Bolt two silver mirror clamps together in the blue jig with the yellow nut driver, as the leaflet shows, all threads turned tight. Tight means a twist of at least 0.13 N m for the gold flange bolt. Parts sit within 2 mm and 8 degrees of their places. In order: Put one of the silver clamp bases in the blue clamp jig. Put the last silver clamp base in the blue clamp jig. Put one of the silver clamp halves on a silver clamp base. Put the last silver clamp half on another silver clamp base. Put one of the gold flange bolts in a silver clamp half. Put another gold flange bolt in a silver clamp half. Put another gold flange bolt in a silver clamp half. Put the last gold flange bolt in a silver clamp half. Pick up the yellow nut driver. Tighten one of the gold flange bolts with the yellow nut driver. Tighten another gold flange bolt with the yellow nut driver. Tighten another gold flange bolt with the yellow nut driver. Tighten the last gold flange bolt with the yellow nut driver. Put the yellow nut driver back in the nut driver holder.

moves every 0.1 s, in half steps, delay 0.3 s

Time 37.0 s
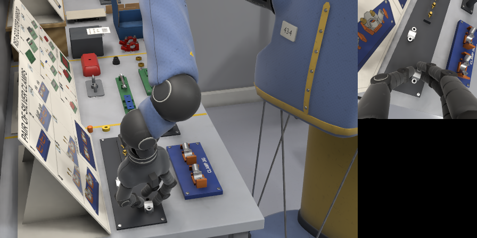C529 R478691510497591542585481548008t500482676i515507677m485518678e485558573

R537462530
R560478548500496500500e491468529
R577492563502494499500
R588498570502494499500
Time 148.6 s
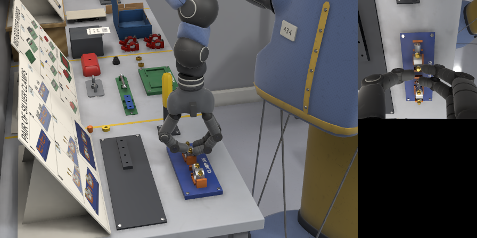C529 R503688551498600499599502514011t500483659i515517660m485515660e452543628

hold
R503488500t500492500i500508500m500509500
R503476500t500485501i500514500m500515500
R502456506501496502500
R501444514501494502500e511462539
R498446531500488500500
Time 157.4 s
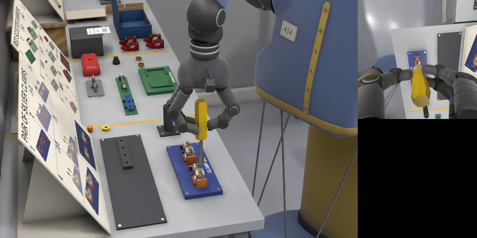C529 R509659528497600500400497492018t500479658i515520660m485521660e481516621

R503514498
R502512499
R503512500500506500500
R502508499500542500500e486516491
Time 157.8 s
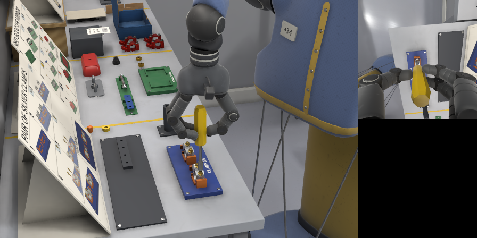C529 R509663528497600500400497492018t500479658i515520660m485521660e480518619

R502502496500580500500e479524491
R500500497500600500500
R502500499500604500500
R502500499502604499500e468534493
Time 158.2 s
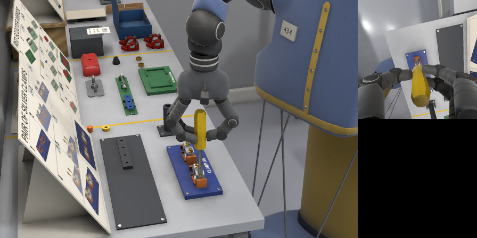C529 R509666528497600501402497522018t500479658i515519660m485521660e478521617

R500500497503602500500
R500500497501602502500
R500500500500600500500e464536501
R500502500500600500500
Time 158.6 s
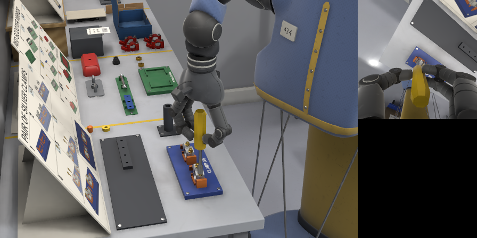C529 R508666528499600503438497578018t500479658i515519660m485521660e472526617

R500502500502598499500e467534502
R501500502502598499500
R501500502500598500500
R501502502501598502500e470536507
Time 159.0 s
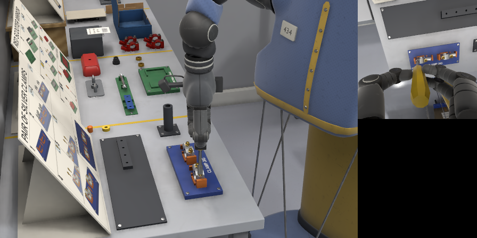C529 R508666528501600503517497599018t500479658i515519660m485521660e464535617

R500500503503598500500
R502502503502598499500e473532507
R502502503500598500500
R502502503500598500500
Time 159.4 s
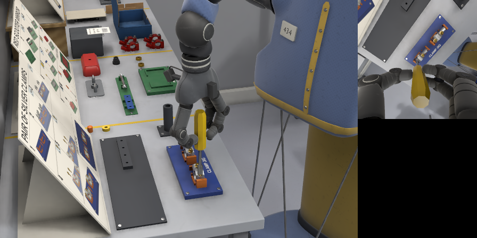C529 R507666528503600502579496562018t500479658i515519660m485521660e457542619

R504500502500596500500e478530504
R504502502502594499500
R506502501502594499500i500497500e486524501
R504502502503594500500
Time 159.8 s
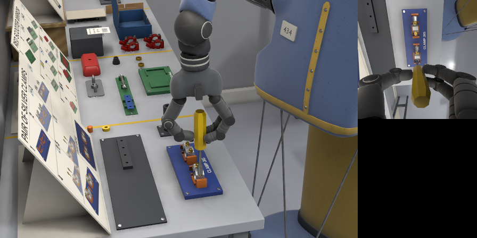C529 R507666529504600499600496494018t500480658i515519660m485521660e452548621

R504502502501594502500
R504502502500594500500e487522499
R506502501500594500500
R507502503502594499500
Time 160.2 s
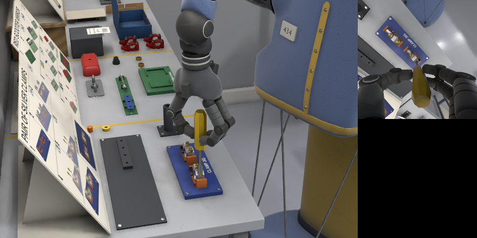C529 R508666529503600497578496437018t500480658i515519660m485521660e450551621

R506502501503594500500e495518489
R506502501503594500500
R507502500501582502500e499512488
R504502499500548500500
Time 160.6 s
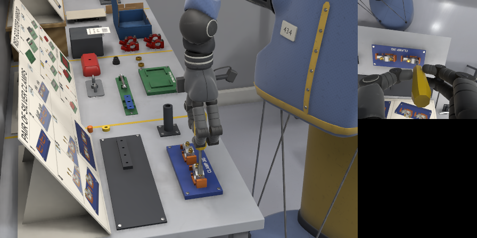C529 R508666529500600496510496401018t500480658i515519660m485521660e447556620

hold
hold
R503502500501494502500m500495497e504492499
R503502500501490502500t500501500i500499500m500498499e511478502
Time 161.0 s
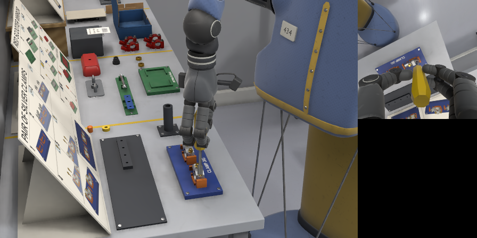C529 R508666529499600496471496404018t500480658i515519660m485521660e447557618

R503502500500484500500t500499500i500501500m500501500e515468507
R503502500500474500500t500498500i500502500m500502500
R501500502500446500500t500497500i500503500m500503500e506486505
R500498500502420499500t500496500i500504500m500504500
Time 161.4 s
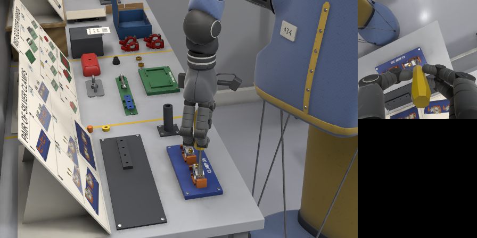C529 R508666529499600496477496403019t500479658i515520661m485521660e450553619

R499496498503408500500m500504500e509482506
R499498498501406502500t500497500i500504499m500502500
R500496497501406502500e513480501
R500496497501404502500t500499501i500501500
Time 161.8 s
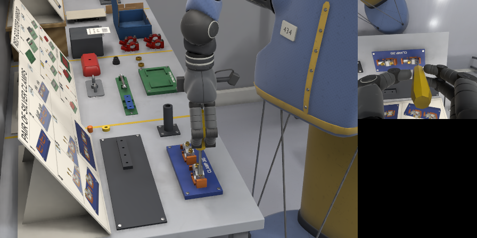C529 R508666529500600497520497402026t500476658i515523661m485524660e451550620

R503496498501404502500e516478495
R503498498501406502500
R500496497501408502500
R503498498501408502500
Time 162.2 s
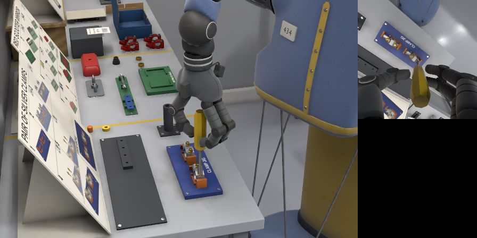C529 R508666529501600499584499446030t500473659i515526660m485526660e455544619

R503498498498406501500
R503498498498404501500
R502496499498404501500
R504498499500404500500
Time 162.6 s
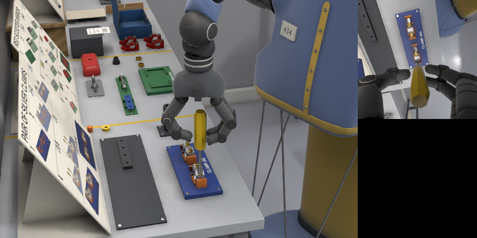C529 R508666528500600501600500504030t500473659i515526660m485526660e458541619

R503498500500402500500e518478502
R503498498498402501500
R504496499498404501500
R504496499498404501500e520476500
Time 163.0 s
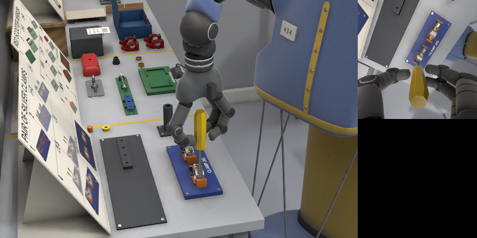C529 R508666528500600500572500569030t500473659i515526660m485526660e461537619

R503498500500402500500
R503498500500402500500e523476501
R503498500500402500500
R504496499498402501500
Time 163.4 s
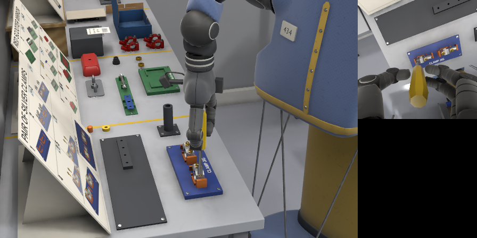C529 R508666528500600500499500600030t500473659i515526660m485526660e467530619

R503498500497404500500e521478502
R503498500500404500500
R503496500500402500500
R504498499500402500500
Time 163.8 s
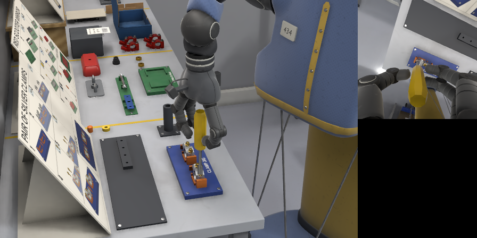C529 R508666528500600500432500574030t500473659i515526660m485526660e473524619

R501498502498404501500e527478500
R501496502498402501500t500505500i500495500m500496501
R504496502500400500500
R503498500500402500500t500505500i500495500m500495500e529480496
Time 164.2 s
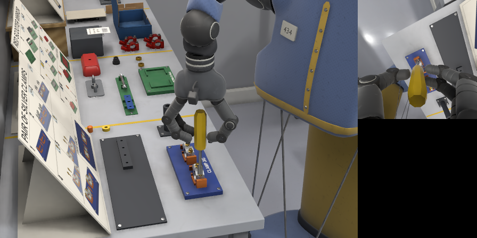C529 R508666528500600500401500510030t500473659i515526660m485526660e479519619

R502500499500436500500t500503500i500496500m500495500
Rt500498500i500499500m500499500
R503498500500512500500t500499499i500498499m500499499
R503498500500534500500t500502498i500498498m500498498
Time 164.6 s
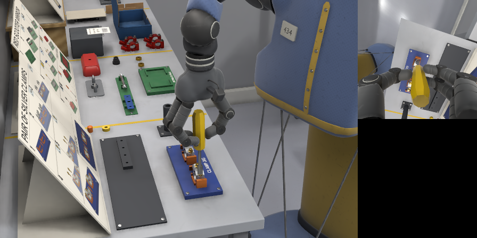C529 R508666529500600500413500450021t500478659i515521660m485522660e484515619

R503500500500560500500t500504497i500497498m500497498e476516500
R503498498500584500500
R503498498500596500500t500504498i500497499m500497499e467526502
R503498498500598500500t500504499
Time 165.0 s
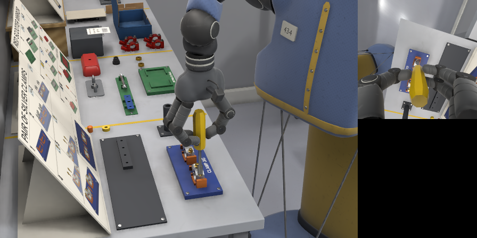C529 R508666529500600500405500469019t500478658i515519659m485520660e483516619

R503498498500598500500e468528501
R503498498502598499500i500496499m500496499
R502498499502598499500e469528498
R502500499500598500500
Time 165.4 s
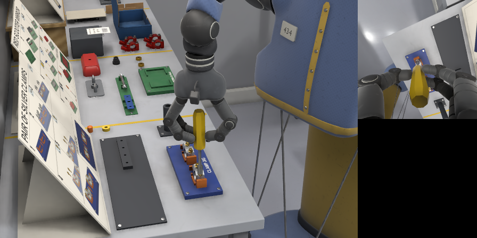C529 R508666528500600499408500540019t500479658i515519660m485520660e476521620

R503498500501598502500e473526497
R503500500501598502500
R503500498500598500500e473528497
R502500499500598500500
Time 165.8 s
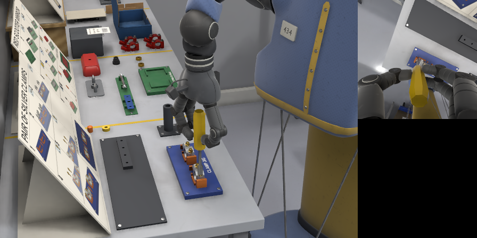C529 R508666528500600499451501587019t500478658i515519660m485520660e471526620

R500500500502598499500e474530499
R500500500502598499500
R503500500500598500500e478528496
R503500500501600502500
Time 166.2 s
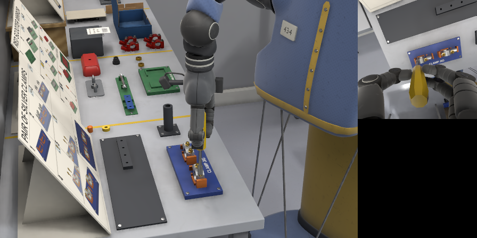C529 R508666528500600500522500598019t500478658i515519660m485520660e466531619

R503500500501600502500e479528495
R501500502500598500500
R503500500500598500500e480528500
R503500500502598499500
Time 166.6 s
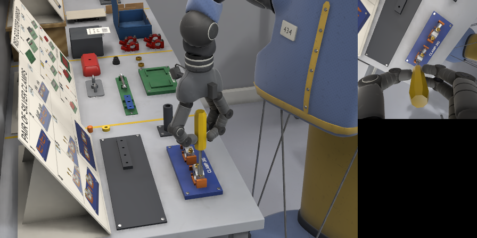C529 R508666528500600500582500557019t500478658i515519660m485520660e461537619

R503500500503598500500e484526495
R503500500501598502500
R503500500501598502500e484526495
R503500500500598500500
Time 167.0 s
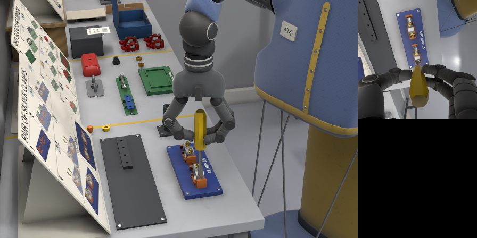C529 R507666529500600500598500479019t500478658i515519660m485520660e456544619

R503500500500598500500e483526497
R504500502502598499500
R506500501503598500500e488524494
R504500499503598500500
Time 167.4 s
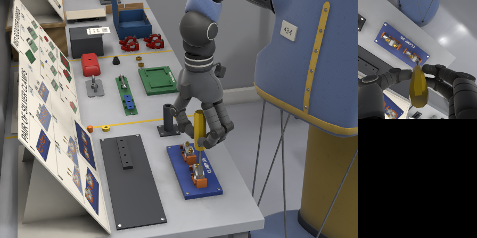C529 R507666529500600500558500419019t500478658i515519660m485520660e452549618

R504500499501598502500e489522495
R503500500500594500500
R503500500500562500500
hold
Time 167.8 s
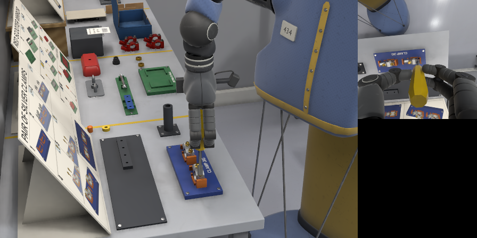C529 R508666529500600500489500401019t500478658i515519660m485520660e450554617

R504500499501504502500
hold
hold
R503500500502494499500i500497499m500497499e507486503
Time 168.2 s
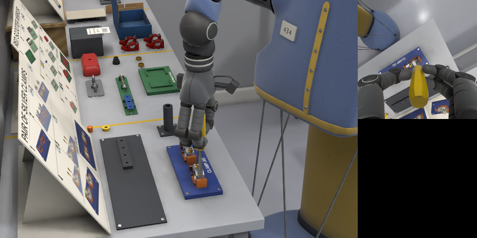C529 R508666529500600499462500408019t500478658i515519660m485520660e448556617

R503500500502490499500t500501500i500499500m500499500e514474502
R503500500500484500500t500499500i500501500m500501500e518466504
R503500500500474500500t500498500i500502500m500502500
R500498500500446500500t500496500i500503500m500504500e511482505
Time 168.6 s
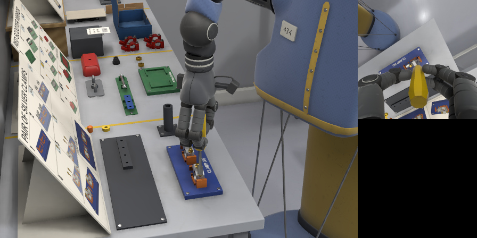C529 R508666529501600500464500407019t500478658i515519660m485520660e450553617

R500498497500418500500t500496500i500504500m500505500
R502496499498406501500i500504500e514476502
R502494499498404501500
R502496499498404501500i500502500
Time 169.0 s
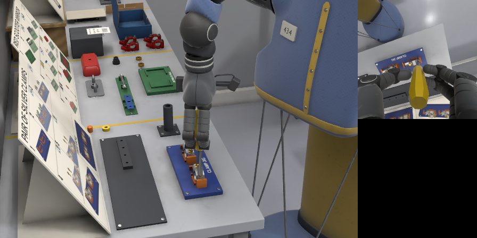C529 R508666529500600501502501400025t500475658i515522660m485523660e453548618

R502498499500408500500e514480502
R503496498500410500500e508490501
R503496498500410500500
R502498499500408500500
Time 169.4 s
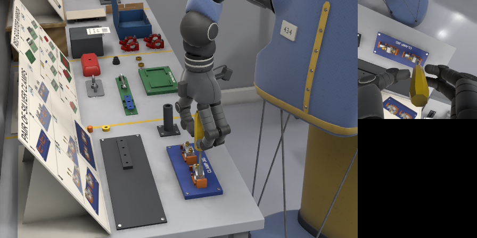C529 R508666529500600500560500420029t500473658i515525660m485525660e456544618

R502496499498404501500
R504496499498402501500e516476501
R504498499500400500500
R502498499500400500500e520476500
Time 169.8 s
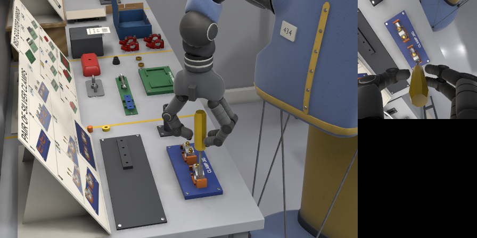C529 R507666528500600500599500485030t500473658i515525660m485526660e459540619

R500498497498400501500
R502498499498400501500e521476502
R504496499500400500500
R504498499500400500500e520478500
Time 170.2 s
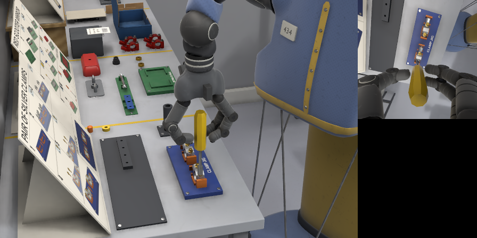C529 R508666528500600500583500556030t500473658i515525660m485526660e463534619

R504498499498400501500
R504498499498400501500e523476501
R504496499500400500500
R503496500500400500500e526476501
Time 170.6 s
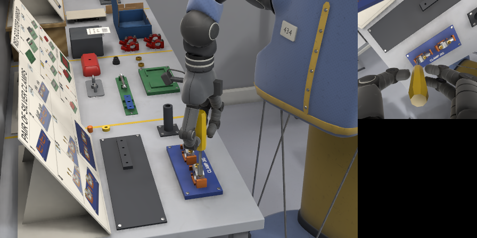C529 R508666528500600500531500595030t500473658i515525660m485526660e467530619

R503498500499400498500
R503498500499400498500e526476501
R503498500498400501500
R504496499498400501500
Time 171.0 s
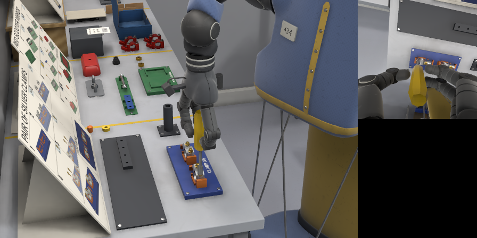C529 R508666528500600500450500586030t500473658i515525660m485526660e475523619

R504498502500400500500
R501496502500400500500e530478498
R501498502498402501500t500503500i500497500m500497500
R503496500498400501500t500506500i500495500m500495500e534478495
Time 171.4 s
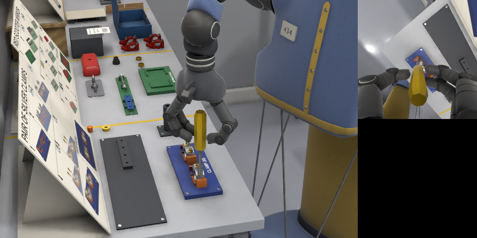C529 R508666528500600500407500538030t500473658i515525660m485526660e480518619

R503498500500400500500i500495500m500495500
R503498500500424500500i500495500m500495500
R502498499500466500500t500499500
R502498499500504500500i500499499m500499499
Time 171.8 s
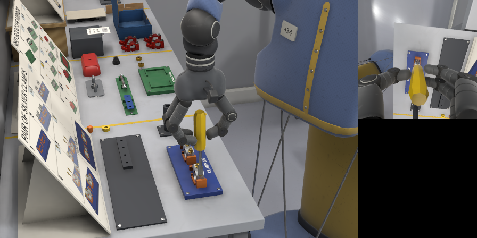C529 R508666528500600500407500464023t500477658i515522660m485522660e487513619

R502500499500528500500t500501498i500499498m500499498e490508500
R503500500500552500500t500504497i500498498m500498498
R504498499500578500500t500504498m500498499
R503498498500594500500t500504499i500497499m500497499e464524501
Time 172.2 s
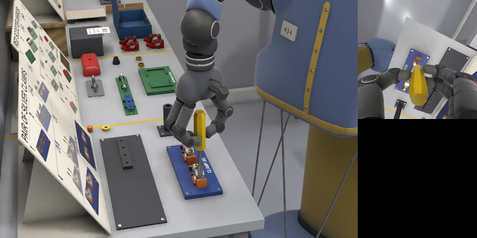C529 R508666528500600500413500451020t500477658i515520660m485520660e490512618

R503498498500598500500
R504498499500600500500e464526499
R503498498502600499500m500496499
R502498499502600499500i500496499e467528499
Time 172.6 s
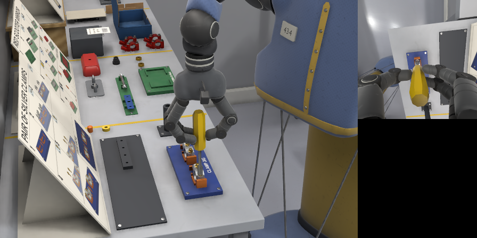C529 R508666528500600500401500513019t500478657i515519659m485520659e483516619

R502498499500600500500t500504499
R503500498501598502500
R503500498500598500500e472528496
R502500499502600499500
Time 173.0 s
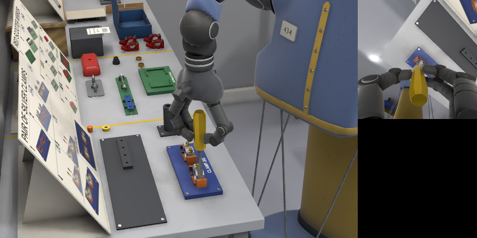C529 R508666528500600499436501577019t500478658i515519660m485520660e476522620

R501500502502600499500
R503500500500600500500e473528497
R503500500501600502500
R503500500501598502500
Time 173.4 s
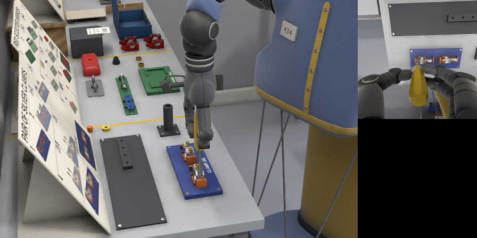C529 R508666528500600500505500600019t500478658i515519660m485520660e469528619

R503500500500598500500e474530499
R501500502500600500500
R503500500502600499500e478528496
R502500499502600499500
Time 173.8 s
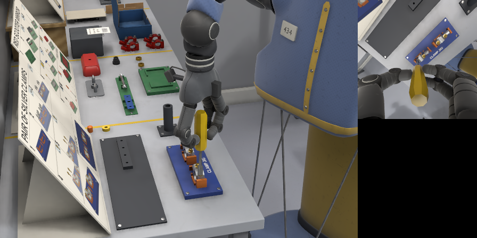C529 R508666528500600500571500570019t500478658i515519660m485520660e464533619

R503500500501600502500e479528495
R501500502501600502500
R503500500500598500500e480528497
R503500500502598499500
